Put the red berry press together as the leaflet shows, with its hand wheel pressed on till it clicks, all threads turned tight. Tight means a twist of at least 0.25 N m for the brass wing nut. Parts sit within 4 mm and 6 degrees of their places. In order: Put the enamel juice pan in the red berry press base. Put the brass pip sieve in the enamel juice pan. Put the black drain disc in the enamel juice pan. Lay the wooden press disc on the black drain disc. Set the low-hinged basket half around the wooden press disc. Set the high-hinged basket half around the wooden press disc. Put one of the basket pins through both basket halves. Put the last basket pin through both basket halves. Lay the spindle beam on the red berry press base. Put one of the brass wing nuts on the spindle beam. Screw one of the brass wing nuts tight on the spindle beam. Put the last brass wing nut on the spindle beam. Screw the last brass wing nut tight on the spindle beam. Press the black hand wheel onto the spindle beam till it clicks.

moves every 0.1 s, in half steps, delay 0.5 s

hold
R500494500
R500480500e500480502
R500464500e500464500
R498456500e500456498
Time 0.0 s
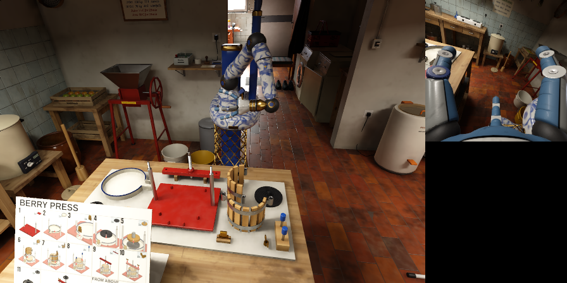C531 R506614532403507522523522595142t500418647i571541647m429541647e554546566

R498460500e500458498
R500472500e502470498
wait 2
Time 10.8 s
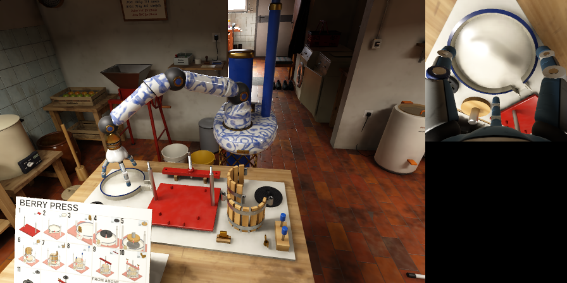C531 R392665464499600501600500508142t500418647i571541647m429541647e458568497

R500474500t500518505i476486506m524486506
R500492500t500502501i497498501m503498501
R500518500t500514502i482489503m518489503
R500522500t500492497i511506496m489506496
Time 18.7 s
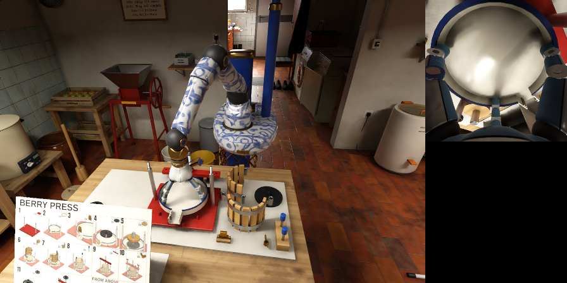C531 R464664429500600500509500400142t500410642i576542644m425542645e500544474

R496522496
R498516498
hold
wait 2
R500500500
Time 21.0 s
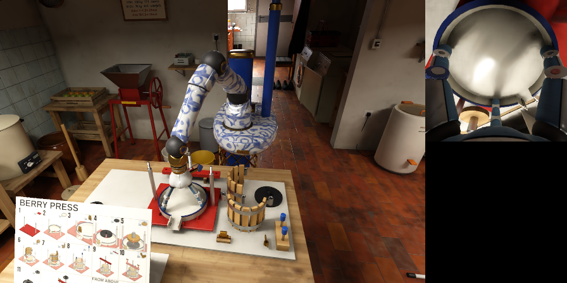C531 R463671428500600500509500400142t500412644i575544644m424543645e498549471

R500490502t500488497i513507496m487507496
R500482502t500488497i513508497m487508497
R500466500t500482495i524514494m476514494
R500456500
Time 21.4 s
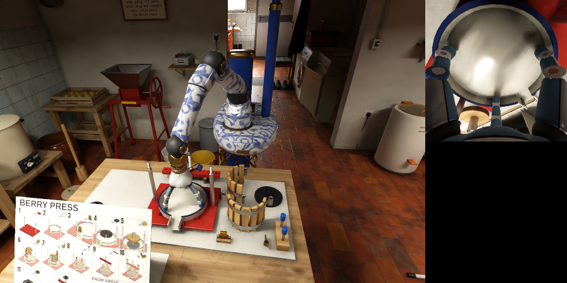C531 R463670428500600500509500400135t500423648i565537649m436537649e498548472

R500466500t500494498i509505497
R500484500
hold
hold
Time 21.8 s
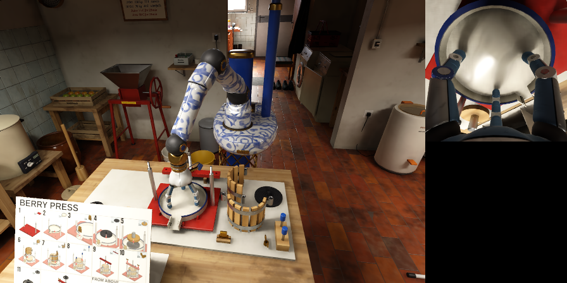C531 R463668428500600499509499400119t500428650i557533651m443533651e499547473

R496492474t500504500i499499500m501500500
R494484444500504500500t500510500i494497500m505497500
R496482416500508500500t500512500i490494500m509494500
R502484402500510500500t500510500i490495500m509495500
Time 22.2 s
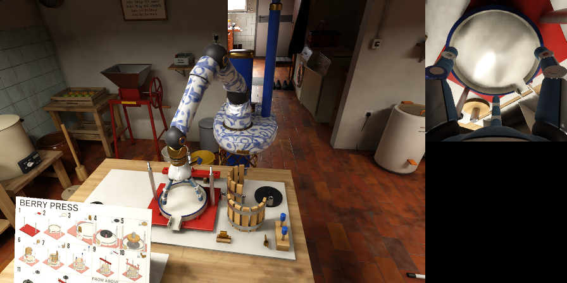C531 R464662428500600499509499400142t500420647i569540647m431540647e500543475

R526486402500512500500t500507499i491495499m509495499
R552488410500514500500t500504500i491495500m509495500
R576490426498516500500t500504500i490494500m509495500
R590492440498516500500t500505500i490494500m510494500
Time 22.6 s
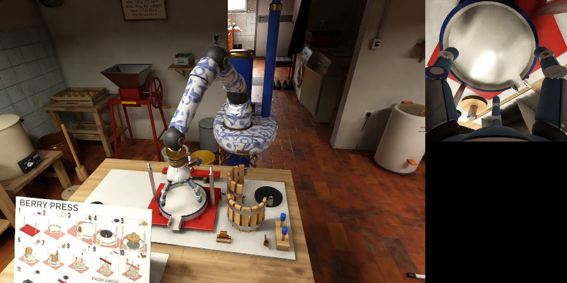C531 R463660422500600499508499400138t500424647i567539647m432539647e500546473

R596494450498514500500t500507500i490494500m509495500
R600496452500512500500t500508500i490494500m509495500
R596502458500512500500t500508500i490494500m510494500
R588508464500512500500t500508500i490494500m510494500
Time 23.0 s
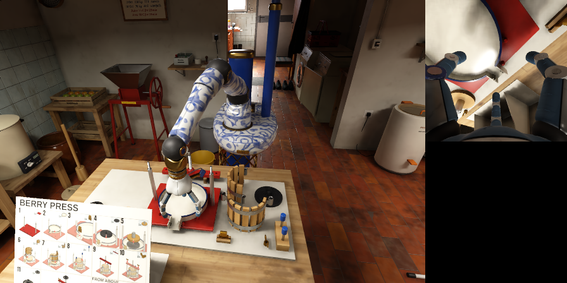C531 R468657403500600500499500400112t500435646i555532647m444532647e504555464

R564522478t500508500i490494500m510494500
R538534490t500508500i489494500m511494500
R516526496498502500500t500511500i489494500m511494500
Rt500512500i489494500m511493500
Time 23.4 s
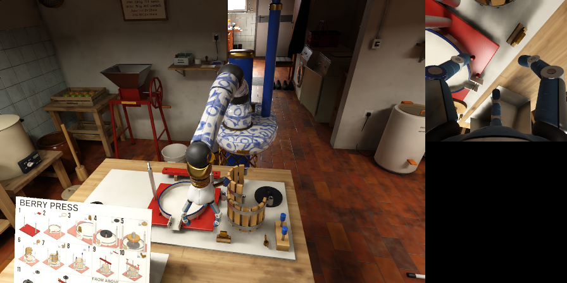C531 R488656391500600500489500401090t500442647i543525647m455526647e515558459

Rt500512500i491495500m511493500
Rt500512500i495497500m506497500
Rt500512500i497498500m505497500
Rt500507500i498499499m503499499
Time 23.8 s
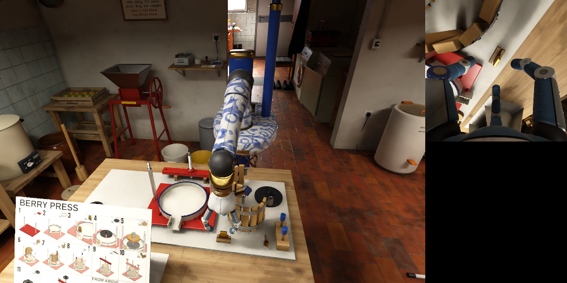C531 R502660386500600500483500401066t500452647i532518647m466519647e522562456

Rt500508497i488493495m513493494
Rt500502500i499499500m501499500
R496492498t500504499i496498499m504497499
R490476494t500513495i487492493m513492493
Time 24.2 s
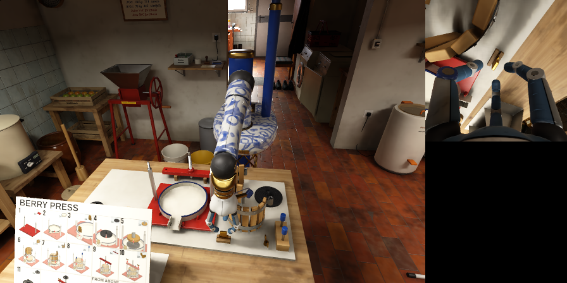C531 R502661385499600500482499402039t500467647i521512647m479512647e522563456

R488474494t500501501i504502501m496502501
R500502500t500498502
R510526506
R510522506i505503502
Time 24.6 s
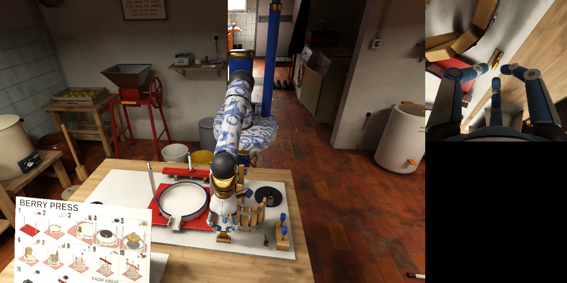C531 R502661385500600500482499402021t500477645i514508644m486508644e522563456

R504506502
hold
hold
R498520500500498500500
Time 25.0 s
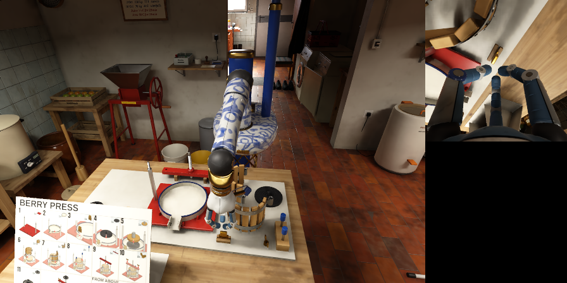C531 R501659385500600499482499402018t500480646i514508645m486508645e521562456

R494538500
R494542498
R498534500
R500518500
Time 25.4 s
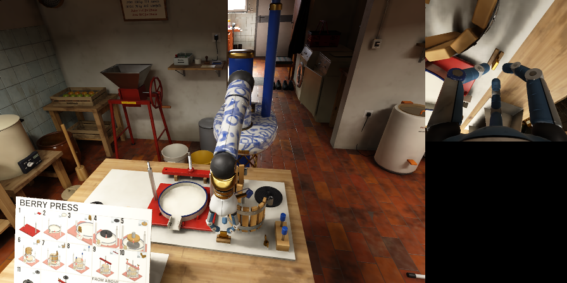C531 R502661385500600500482499402028t500478647i519511646m481511646e522563456

hold
hold
hold
Rt500506500i496498500m504498500
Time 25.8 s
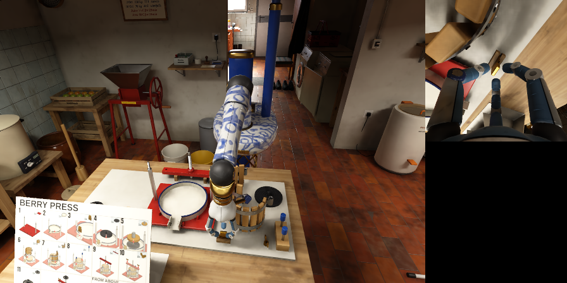C531 R501669385500600500483500401028t500478647i519511646m481511646e521566454

hold
Ri496498500m504498500
Rt500506500i496497500m504498500
Rt500505500i496498500m504498500
Rt500505500i496497500m504498500
Rt500501500i499500500m504497500
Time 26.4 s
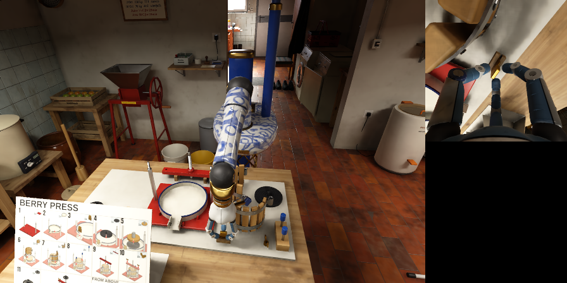C531 R501670385499600500483499401024t500481647i518510647m482510647e521568454

Rt500506497i494496497m506496497
Rt500514492i485490490m515491490
Rt500521487i477485482m523486482
Rt500522487i479485484m523485482
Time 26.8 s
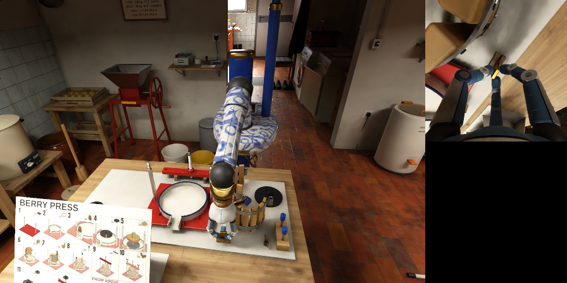C531 R501670385499600500483499401014t500487647i513508647m487508647e521568454

Rt500522487i484485487m516485487
Rt500516491i491488493m509489493
Rt500515492i492489494m507489494
Rt500516491i492488493m507488493
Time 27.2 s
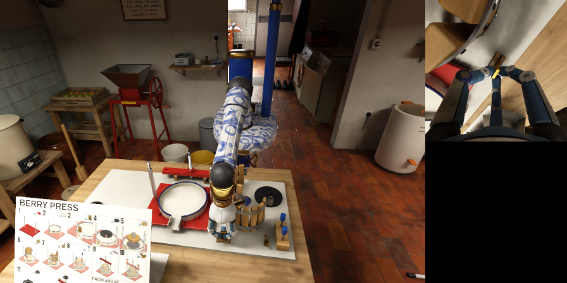C531 R501670385499600500483500401006t500488646i507507644m492507645e521568454

R498486500
R492460502
R470446508t500517490i493487493m507487493
R436448518t500519489i492486492m508487492
R410460526t500518490i493487494m506487494
R402470530t500516492i488490491m512491491
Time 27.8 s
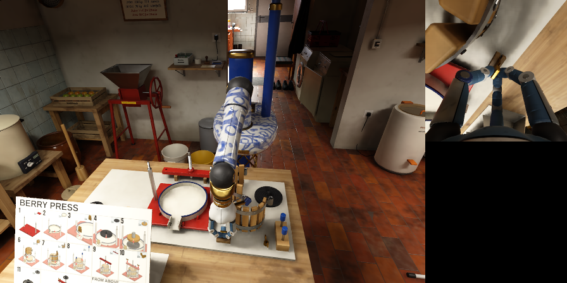C531 R501670385500600500483500401004t500488646i506506644m494506644e521568454

R400474530e456492514
R398476532
R402480530
R406486530500502500500
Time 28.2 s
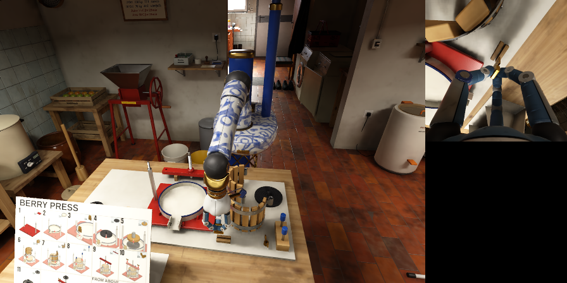C531 R495661387499600499483499401004t500488646i506506644m494506644e518562457

R426502524
R454526514
R480530506
R494518502
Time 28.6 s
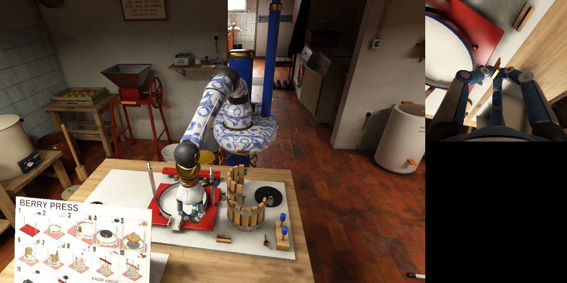C531 R474655393500600499483499401004t500488647i506506644m494507644e508560460

hold
R500498500
hold
hold
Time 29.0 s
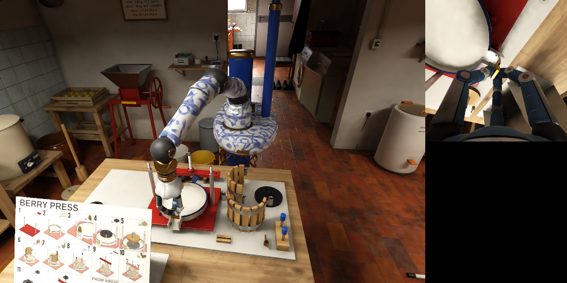C531 R458656398500600499483499402004t500488647i506507644m494507644e499562462

hold
R500502498506500500500
R498504498512500500500
R498506498
R500508500
R500510502
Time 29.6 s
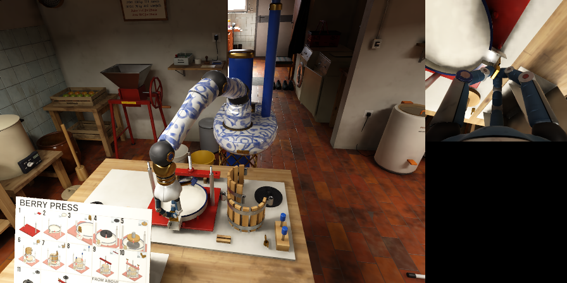C531 R458658398500600499482499402004t500488647i506507644m494507644e499563461

R500498500t500518490i486488489m513488490
Rt500519489i485488488m515488488
hold
hold
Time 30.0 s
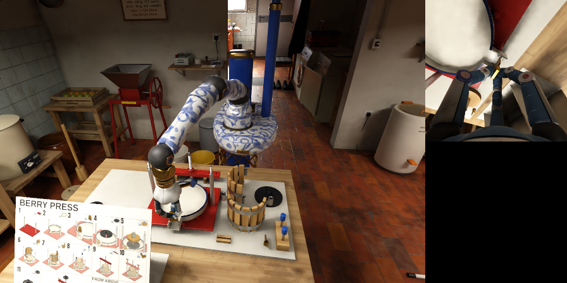C531 R457659398500600505482505402004t500488647i506507644m494507644e498568460

hold
R500500500
Rt500516491i487490490m512490491
R500496502t500515492i488490491m511490492
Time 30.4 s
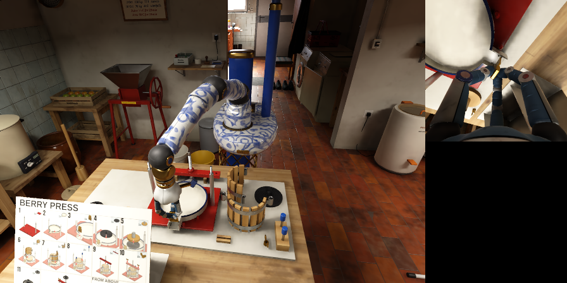C531 R457659398500600505482505402003t500488647i506506644m494507644e498568460

R500492500
hold
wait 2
R502498502502500500500
R502500502506500498500
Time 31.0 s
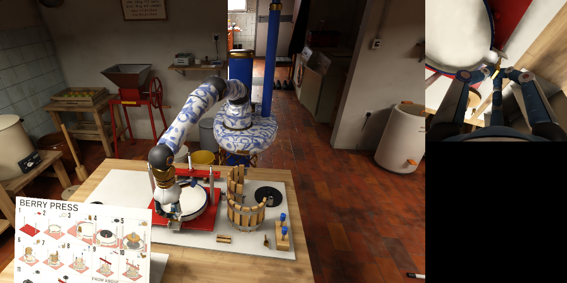C531 R457659398500600505483505402003t500488647i506507644m494507644e498567460

R502502502506500498500
R500508500
R500510500
R500512500
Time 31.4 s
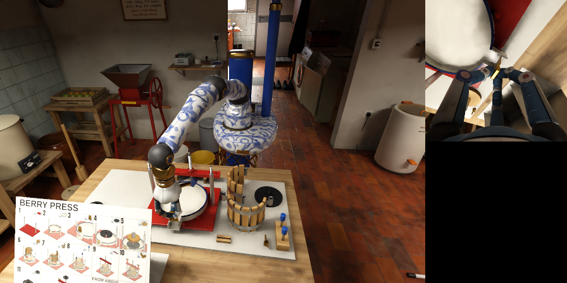C531 R457658398500600505482505402003t500488647i506507644m494507644e498567460

R500500500t500517491i486489490m513489490
Rt500518489i485488488m515488488
hold
hold
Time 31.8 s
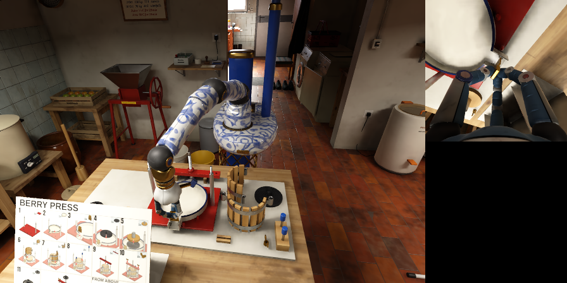C531 R458659398501600508483508402003t500488647i506507644m494507644e498570459

hold
hold
R500494502t500516491i487489490m513489490
R500492502t500515492i488490491m511490491
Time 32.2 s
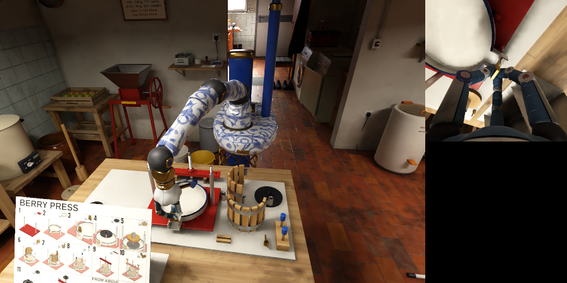C531 R458659398501600508483508402003t500488646i506507644m494507644e498570459

R500494500
hold
hold
hold
hold
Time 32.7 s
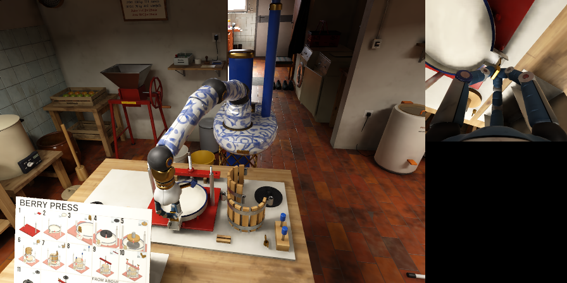C531 R458658398501600508483508402003t500488646i506507644m494507644e498570459

R498500500
R498502500502502502500
R498506500
R500510500500500500500
R500510500
R500498500500500500500t500516491i487489490m512489491
Rt500517490i486488489m514489490
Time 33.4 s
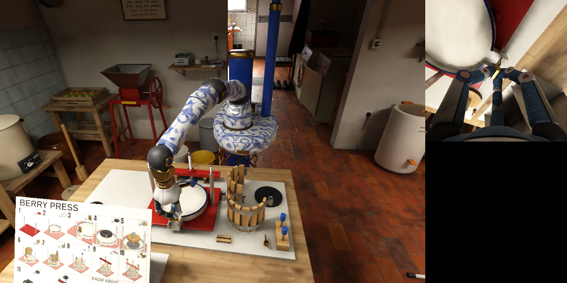C531 R457658398501600508483508402004t500488646i506507644m494507644e498570459

hold
hold
hold
hold
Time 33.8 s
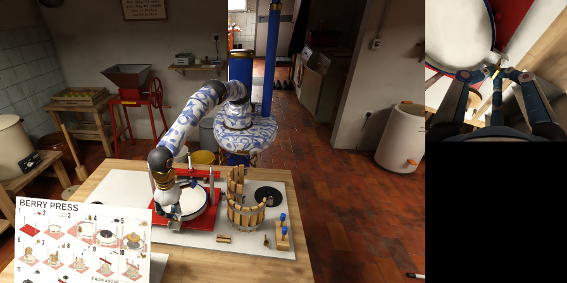C531 R457659398500600508482508402003t500488646i506507644m494507643e498571458

R500496502t500515492i488490491m511490491
R500492502
hold
hold
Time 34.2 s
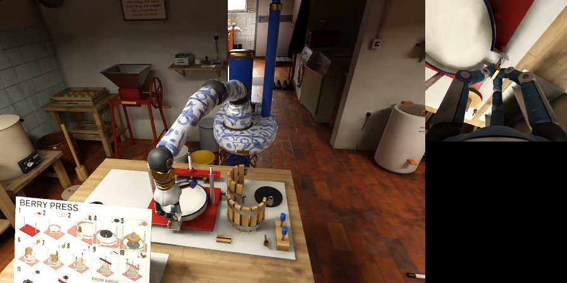C531 R457659398500600509482508402003t500489646i506507644m494507644e498571458

hold
hold
hold
R500502500
R500508500
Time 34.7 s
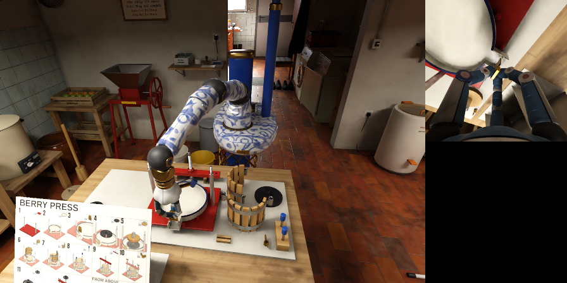C531 R457658398500600508482508402003t500488646i505507644m494507644e498570459

R500510500
R500510500
R500500500t500517491i487489490m513489490
Ri486488489
Rm514489490
hold
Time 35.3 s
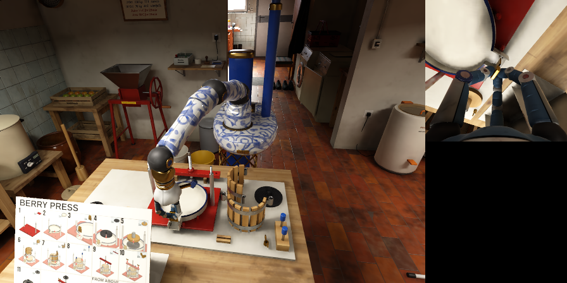C531 R457659398500600509482508402003t500488646i506507644m494507643e498570459

hold
hold
R500496500t500515492i489490491m511490492
R500492500
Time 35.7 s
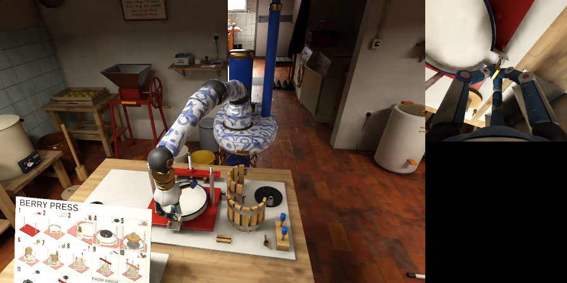C531 R457659398500600509482508402003t500488646i505507644m494507643e498571459

hold
hold
hold
R500498500502500500500
R500498500504500500500
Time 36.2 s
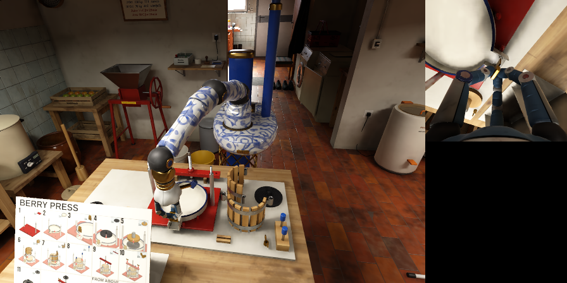C531 R457659398500600509482508402003t500488646i505507644m494507644e498570459

R500502500
R500508500
R500510500
R500512500
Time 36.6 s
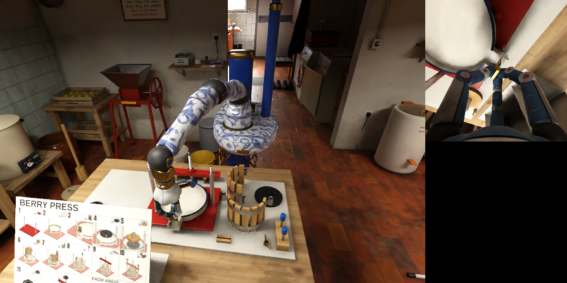C531 R457658398500600509482508402003t500488646i506507644m494507644e498570459

R500500500t500516491i487489490m513489491
Rt500517490i486488489m513489490
hold
hold
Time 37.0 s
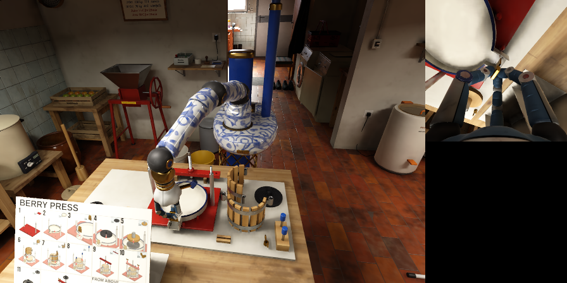C531 R457659398500599510482510402003t500488646i506507644m494507644e498572458

hold
hold
R500496500t500515492i488490492m511490492
R500492500
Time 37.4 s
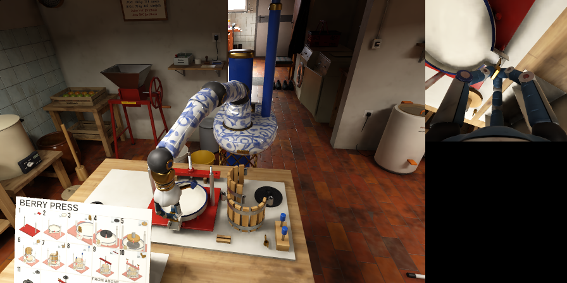C531 R457659398500599510482510402003t500488646i506507644m495507643e498572458

hold
hold
hold
hold
hold
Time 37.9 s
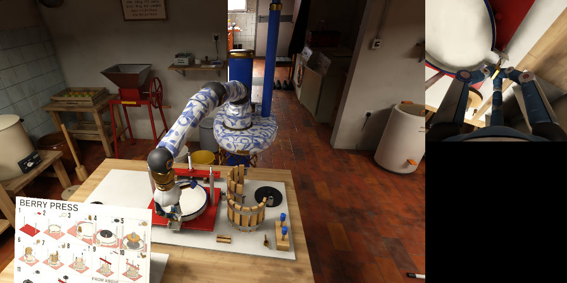C531 R457659398500599510482510402003t500488646i506507644m494507644e498572458

R502502500
R502506500
R502510500
R500510500
R500500500t500516491i487489490m512489490
R498498500t500517491i486488489m513489490
hold
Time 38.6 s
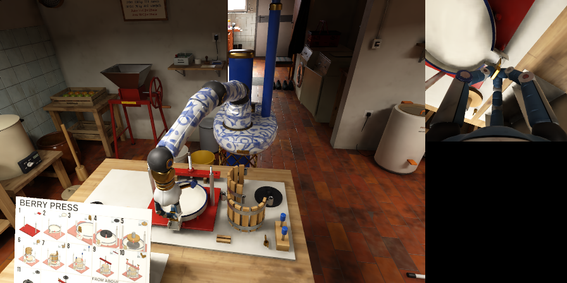C531 R458659398500599510482510402003t500488646i506507644m494507644e498572458

hold
Rt500517490
hold
Rt500515492i488490491m511490492
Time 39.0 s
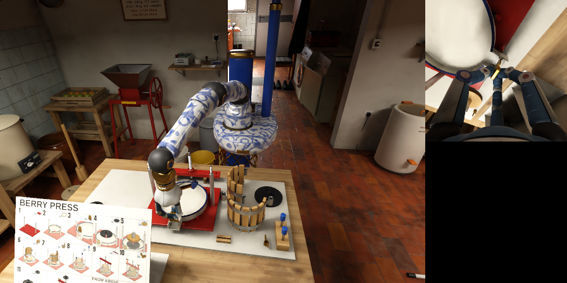C531 R458659398500599510482510402003t500488646i506507644m494507643e498572458

R502498502
hold
R502498500
hold
R500504500
R500510500
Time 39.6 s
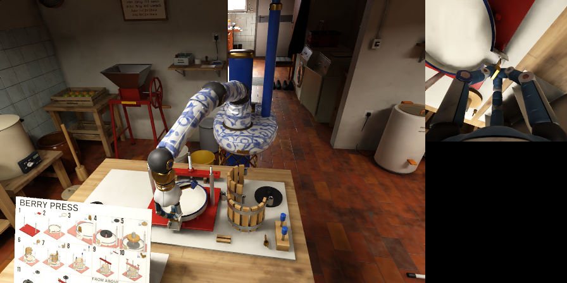C531 R458659398500599510482510402003t500488646i506507644m494507644e498572458

R500500500t500516491i488489490m512490491
Rt500517490i486488489m513489490
hold
hold
hold
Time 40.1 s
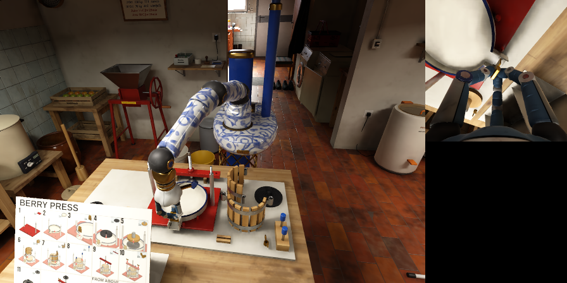C531 R458659398500599510482510402003t500488646i506507644m494507644e498572458

hold
Rt500516491i487489490m512489491
R500498500500498500500t500515492i488490491m511490492
R500496500500496500500
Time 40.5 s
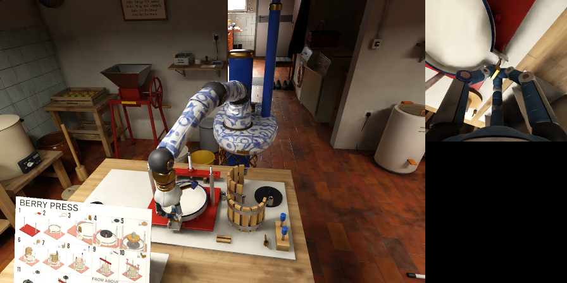C531 R458659398500599510482510402003t500488646i506507644m495507644e498572458

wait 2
R500504500
R500508500
R500512500
R500512500
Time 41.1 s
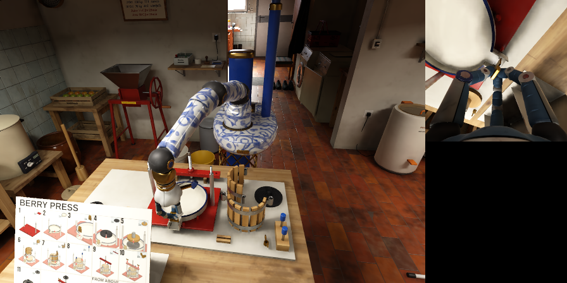C531 R458659398500599510483510402003t500488646i506507644m494507644e498572458

R500512500
R500510500
R500510500
R500510500
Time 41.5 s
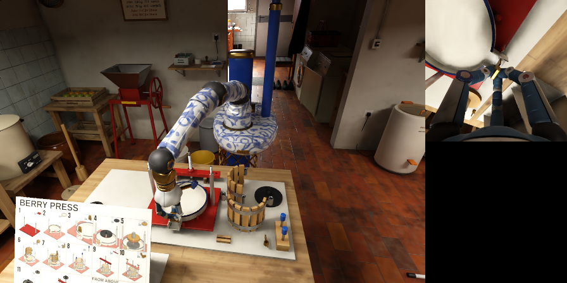C531 R458660398500599510484510402003t500488646i506507644m494507644e498572458

R500512500
R500510500
R500506500
R500500500t500516491i487489490m513489490
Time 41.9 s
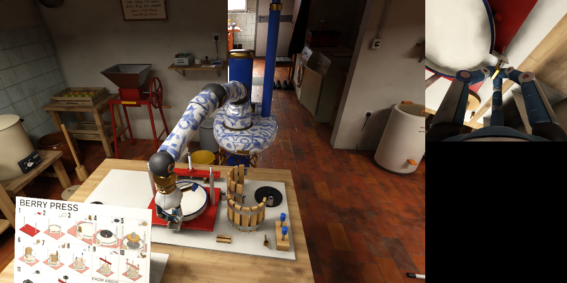C531 R458662398500599510484510402003t500488646i506507644m494507644e498574458

Rt500518489i485488488m515488488
hold
hold
Rt500518490
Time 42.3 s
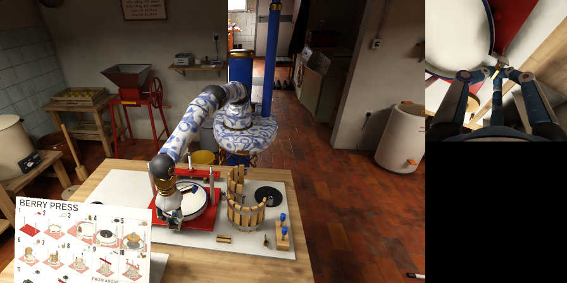C531 R458665398500599510484510402003t500488646i506507644m494507644e498575457

hold
Rt500517490i486488489m514488489
Rt500508496i493494495m507494495
Rt500500499i499500500m500500501
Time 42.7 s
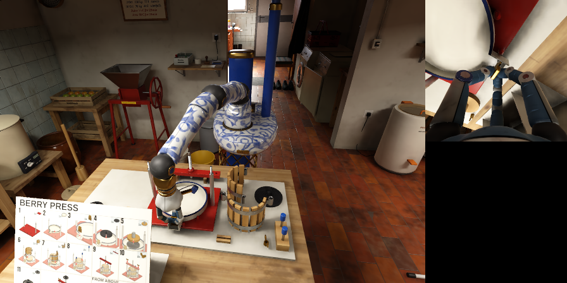C531 R458665398500599510484510402003t500489646i505507644m494507644e497575457

Rt500499500i501501500m499501500
Rt500499500i501501500m499501500
Rt500499499i502501499m498501499
Rt500497500i503501500m497501500
Rt500494500i506501501m494502501
Ri507501502m493501502
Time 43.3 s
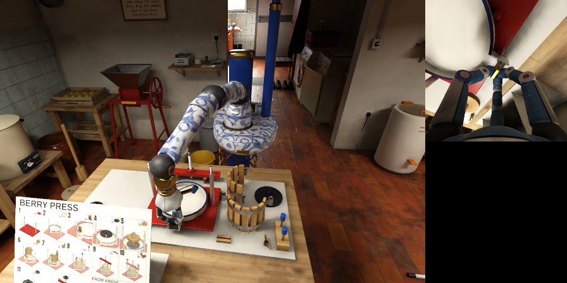C531 R458665398500599510484510402006t500487647i506507644m494507644e497575457

Ri507501502m494501502
Rm495500502
hold
Ri502500501
hold
